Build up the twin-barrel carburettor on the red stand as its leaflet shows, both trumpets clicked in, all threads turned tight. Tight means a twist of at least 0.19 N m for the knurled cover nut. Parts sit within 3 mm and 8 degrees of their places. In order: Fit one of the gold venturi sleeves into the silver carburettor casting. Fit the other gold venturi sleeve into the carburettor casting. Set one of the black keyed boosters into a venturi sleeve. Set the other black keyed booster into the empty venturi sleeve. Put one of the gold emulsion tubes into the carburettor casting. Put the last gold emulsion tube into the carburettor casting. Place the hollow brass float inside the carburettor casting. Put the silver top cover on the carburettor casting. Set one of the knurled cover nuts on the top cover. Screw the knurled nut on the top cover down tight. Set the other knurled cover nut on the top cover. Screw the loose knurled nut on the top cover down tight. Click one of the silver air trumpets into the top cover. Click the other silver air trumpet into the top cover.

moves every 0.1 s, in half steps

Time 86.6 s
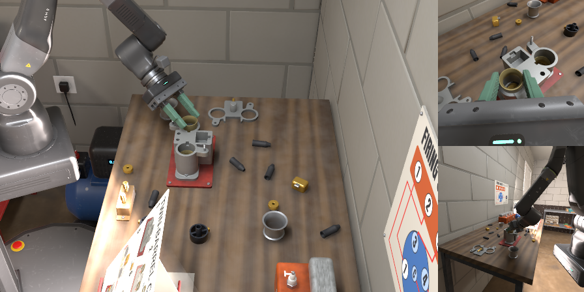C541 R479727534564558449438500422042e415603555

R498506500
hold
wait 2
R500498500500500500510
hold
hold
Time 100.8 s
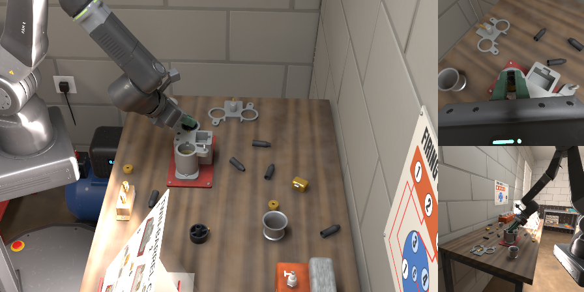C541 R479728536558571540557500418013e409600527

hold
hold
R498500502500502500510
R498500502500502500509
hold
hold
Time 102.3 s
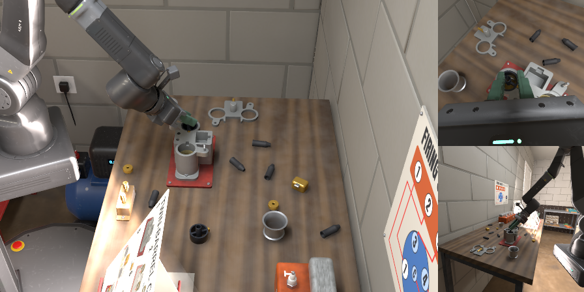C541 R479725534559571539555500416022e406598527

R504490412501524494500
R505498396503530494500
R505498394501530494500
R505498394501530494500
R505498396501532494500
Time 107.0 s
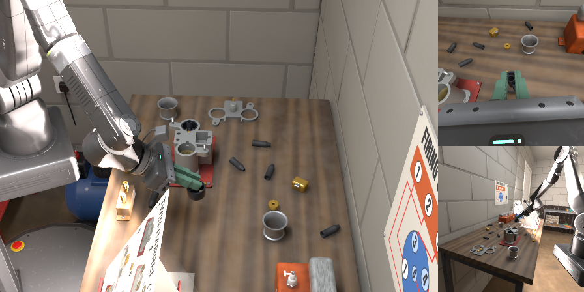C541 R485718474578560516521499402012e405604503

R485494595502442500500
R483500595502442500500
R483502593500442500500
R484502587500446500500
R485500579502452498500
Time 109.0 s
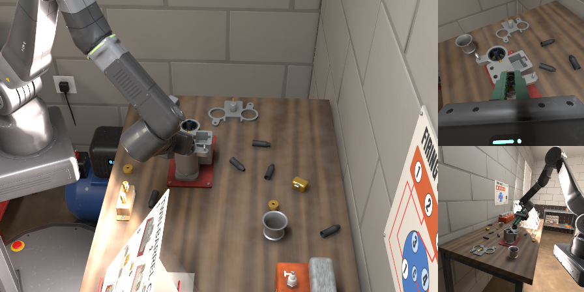C541 R477723515534560572590500457012e418609507

R498510502
R498510502
R498510502
R498510500
R498510500
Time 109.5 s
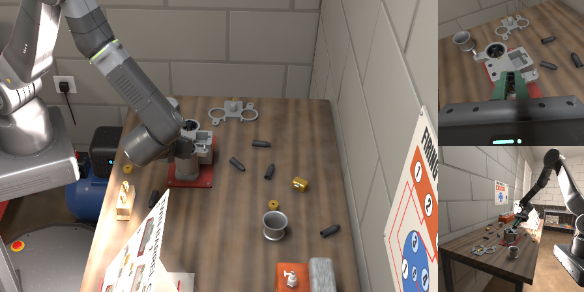C541 R477727515534560572590500457012e420610505

R498510502
R498506502
R498502502
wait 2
R498498502500500500510
hold
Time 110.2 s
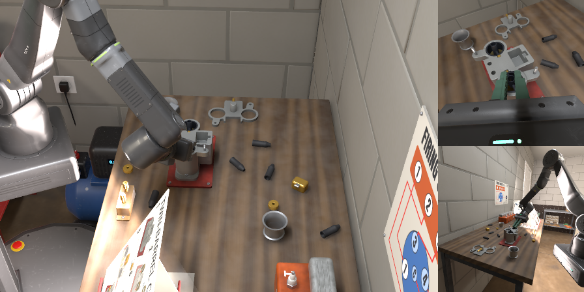C541 R477728515534560572590500457012e421611505

hold
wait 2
R500500500
hold
hold
R498498502
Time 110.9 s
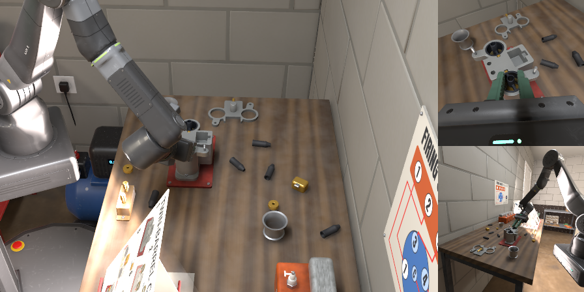C541 R477728514534560572590500457022e422612505

R496496501500500500506
R489482494500504500500
R478470483500508500500
R455480461498516500500
R434500440498524502500
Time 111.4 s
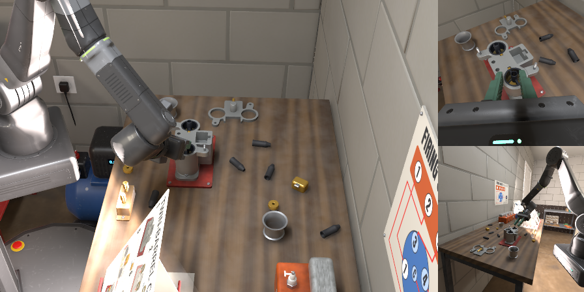C541 R472724510539561570587500451028e415608504

R421508430498528502500
R419510428498528500500
R419510430498528502500
R421510430498528502500
R421508430498526502500
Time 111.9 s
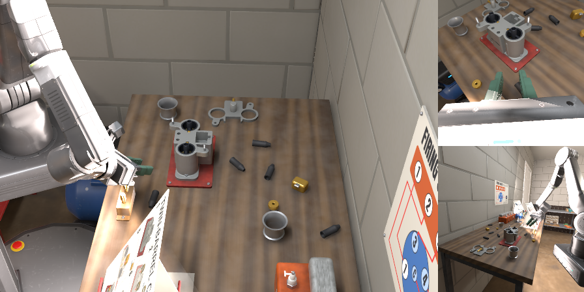C541 R451727491555562556571500430028e401606495

R424508435498526502500
R442508449498520502500
R462506466500514502500
R482504485
R494500497
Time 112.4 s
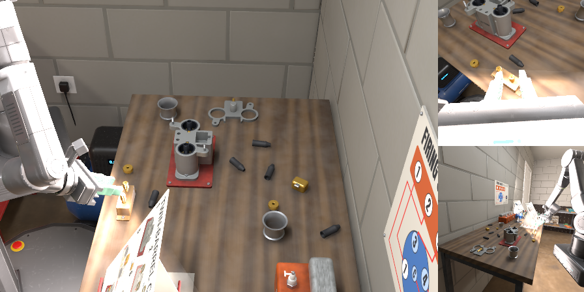C541 R437729478563563546559500419028e392606489

hold
hold
R500500502
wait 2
R502500502
hold
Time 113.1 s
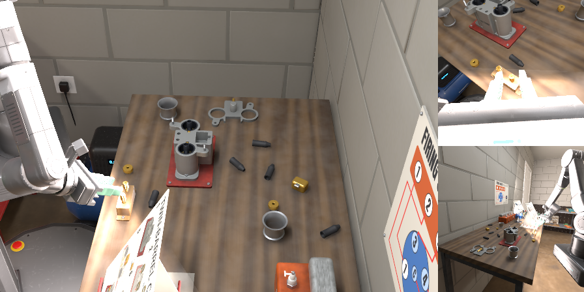C541 R437729478562563546559500420028e392606489

R500500502
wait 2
R505516507
R512530514
R514534514
R512532512
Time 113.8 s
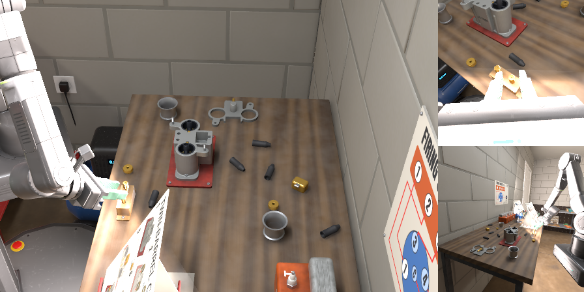C541 R440735480562563546559500420028e395609486

R509528509
R507522507
R505512507
hold
hold
R498498500498500500472
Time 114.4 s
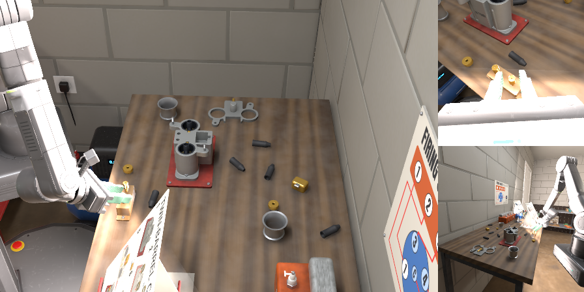C541 R441739482562563546559500420028e398612482

hold
R500500502
hold
hold
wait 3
R500476502
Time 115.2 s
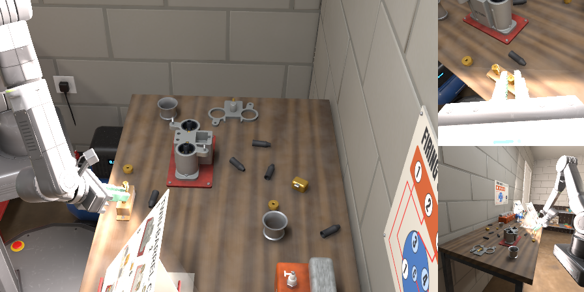C541 R441739481563563546559500420011e398612482

R502448502
R503420506
R506408513
R519414535500498500500
R536432558500496498500
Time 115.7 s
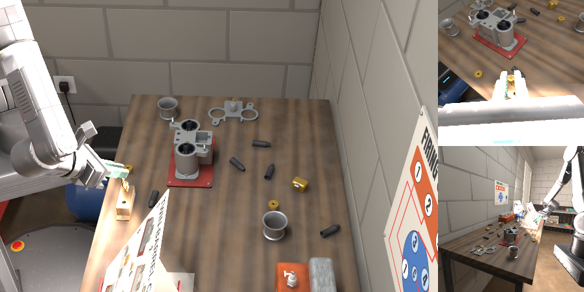C541 R443719485562564546560500420011e390600501

R548460575502494498500
R555486584502492500500
R556498587500492500500
R556502589500494500500
R554502588500494498500
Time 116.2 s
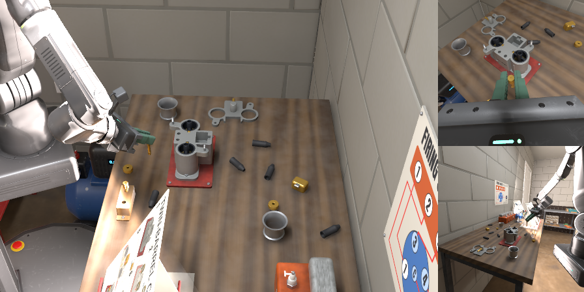C541 R458714507559563550565500424011e393596515

R554502588500494498500
R554502586500494500500
R551504582500494500500
R536510558
R520514531500498498500
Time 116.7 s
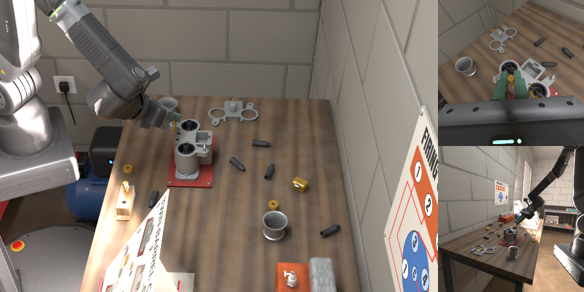C541 R471716528556563553568500427011e399597522

R508510513500498500500
R501504504
hold
hold
hold
hold
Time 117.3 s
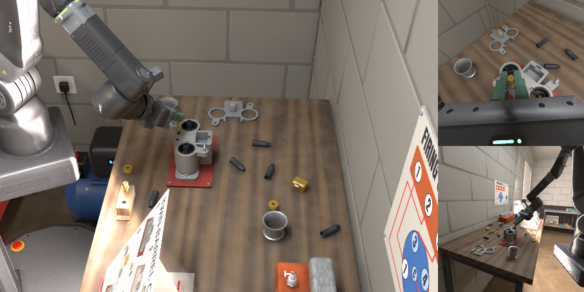C541 R472717529556563554569500428011e401597522

R500502500
R500506500498500498500
R498508500
R498510500
R498510502
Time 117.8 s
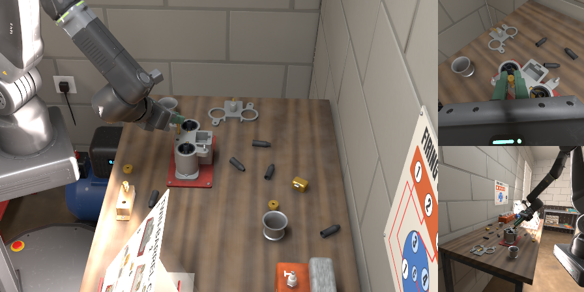C541 R472719529556563553569499428011e403598521

R500510502
R500510502
R498510500
R498510500
R498512502
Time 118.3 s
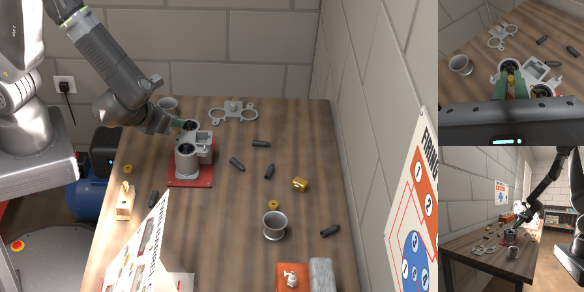C541 R472722529557563553569499428011e406599519

R500512502
R500510500
R498508500
R498510500
R498510502
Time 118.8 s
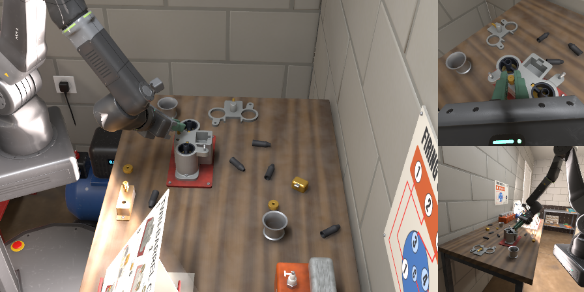C541 R472725529557563553569499428011e409601518

R498510502
R498510502
R500510502
R500508502
hold
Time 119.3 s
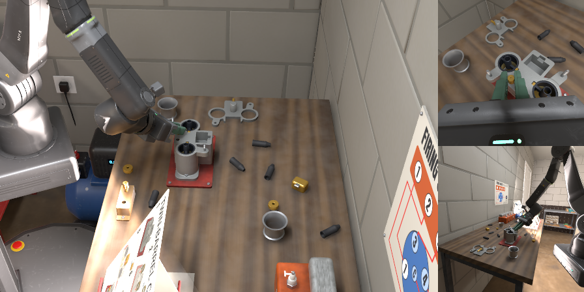C541 R472728529557563553569499428011e411602516

hold
hold
R498500502500500500510
R498500502500500500508
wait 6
R493482493500502500509
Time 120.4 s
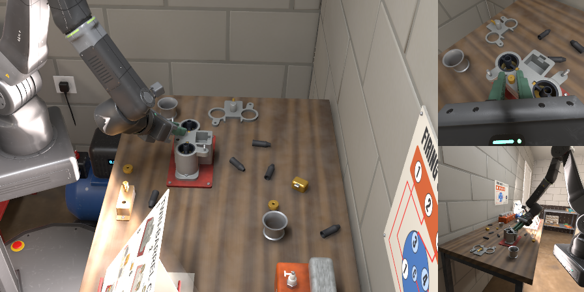C541 R472728529556563553569499428019e412603516

R482468481500508500500
R459478458500518500500
R438500435500526500500
R430510422500528502500
R428510421500530502500
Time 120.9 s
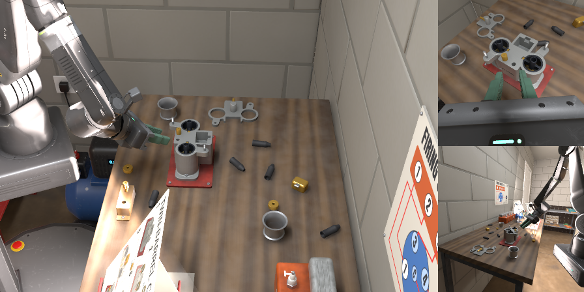C541 R461725515564563543556500417028e400599513

R428510421500530502500
R428510421500530502500
R430510424498530502500
R433510428498528502500
R447508444500522500500
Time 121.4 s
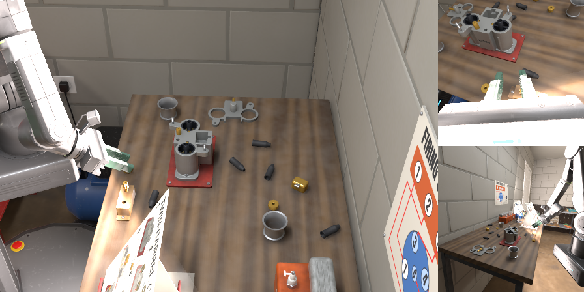C541 R442728494573564523531500405028e389599503

R465506463500516500500
R484504482
hold
hold
hold
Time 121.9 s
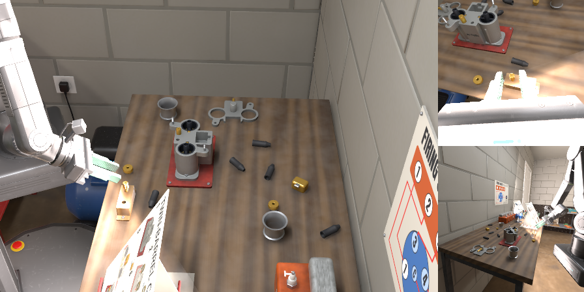C541 R437729489575564518524500403028e387599500

R500498502
hold
R504508503
R511524506
R517532506
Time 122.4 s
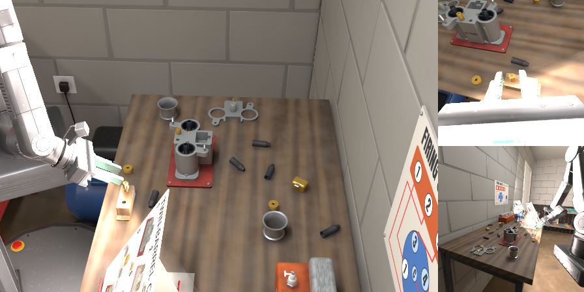C541 R438732490575564518524500403028e388601497

R517532506
R515528506
R513526506
R510518503
hold
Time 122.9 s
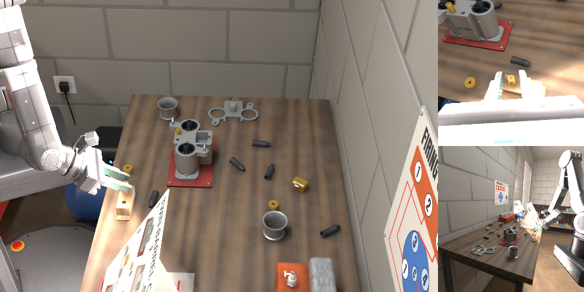C541 R442739490575564518524500403028e395607489

R500500502
R498500502500500500472
R500500502
hold
hold
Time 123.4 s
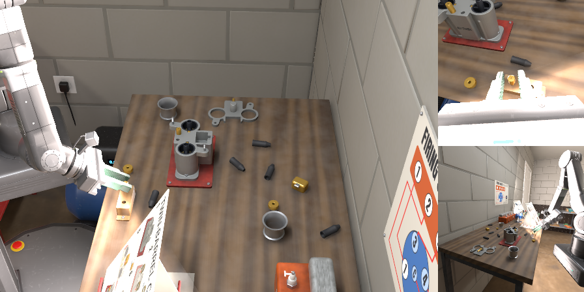C541 R442739490575564519524500403014e395607488

hold
hold
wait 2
R500472502
R502444502
R508420513500494500500
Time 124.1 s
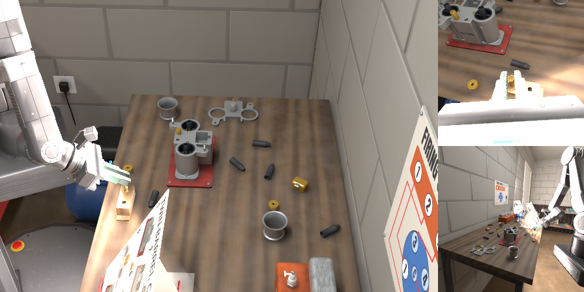C541 R442733490575564518524500403011e392602496

R519414523500486500500
R533432537500476500500
R543460551500468500500
R549482555500464500500
R548490557500462500500
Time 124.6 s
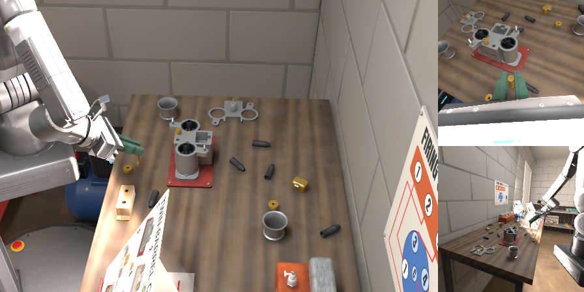C541 R451718501568565535546500411011e389595515

R548492557500462498500
R547492555500464498500
R547492555500464500500
R547492555500464500500
R545492555500464500500
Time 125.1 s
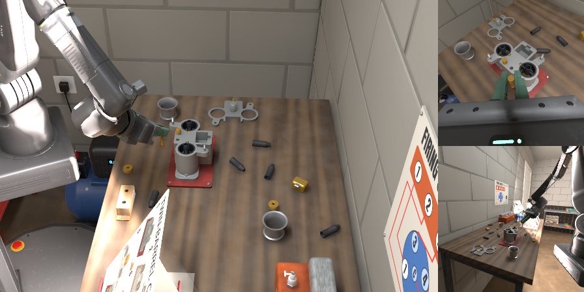C541 R464716515552565556573500432011e399598516

R541494550500466498500
R529502536500474498500
R517508521500486500500
R507506509502494500500
R499502504
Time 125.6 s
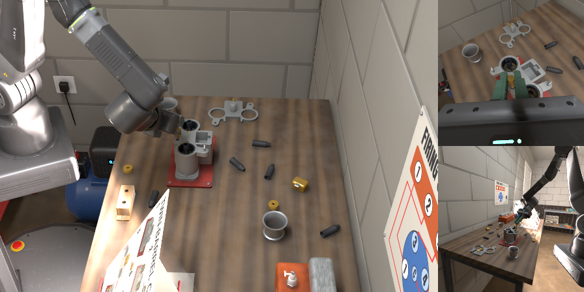C541 R472717523540564566586500448011e407601517

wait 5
R498498502
hold
hold
hold
R498502500
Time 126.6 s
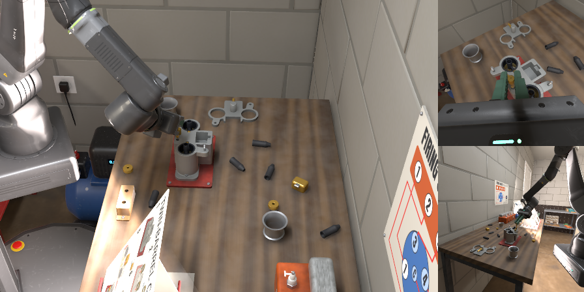C541 R472717523540564566586500448011e407601517

R498506500498500500500
R498508500
R500510502
R500510502
R498510502
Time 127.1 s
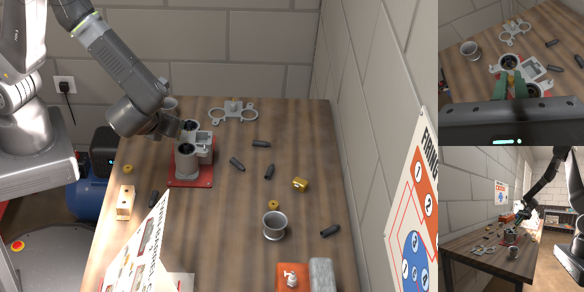C541 R472720523540564565586500448011e409602516

R498510502
R498510502
R498510502
R498510502
R498510500
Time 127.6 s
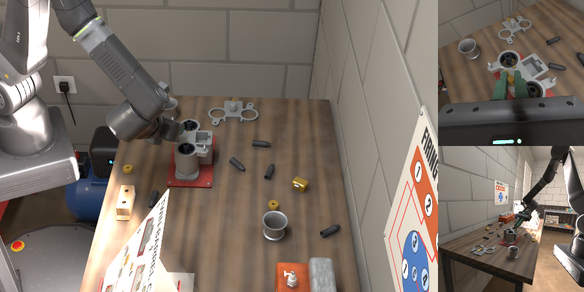C541 R472723523540564565585500448011e411603514

R498510500
R498512502
R498512502
R498510502
R498508500
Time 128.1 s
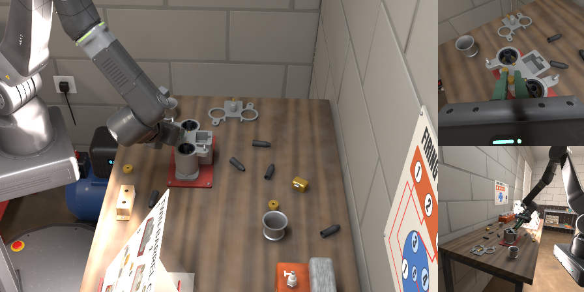C541 R472726523540564565585500448011e414605513

R498510502
R498510502
R498508502
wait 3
R498498502500500500510
R498498502500500500508
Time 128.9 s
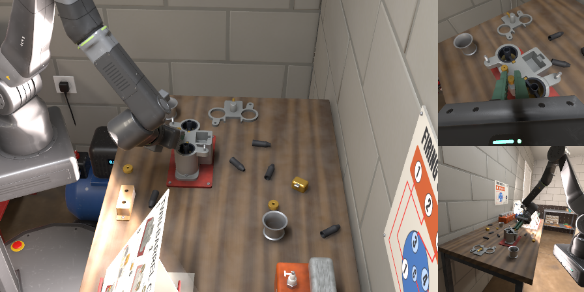C541 R472728523540564566585500448011e416606512

hold
hold
hold
hold
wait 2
R500472500
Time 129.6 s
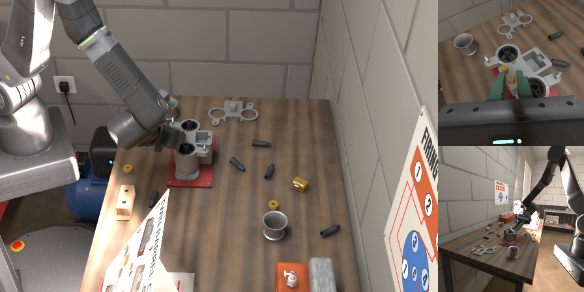C541 R472728523540564566585500448019e416606512

R504448499498500500540
R527442494491500505540
R557456484482500510540
R582488477476500513540
R595518473473502516540
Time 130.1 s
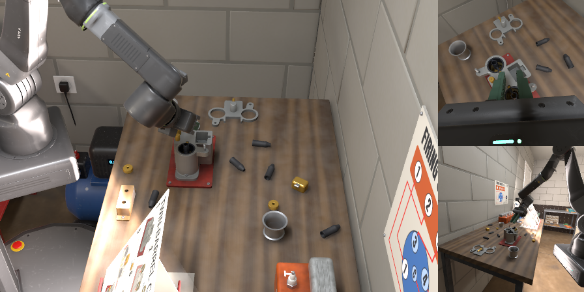C541 R483718520535574558586500448019e412602519

R599532470473502518540
R599532470471502516526
R597532469471502516500
R595532471471500516500
R595534469471500516500
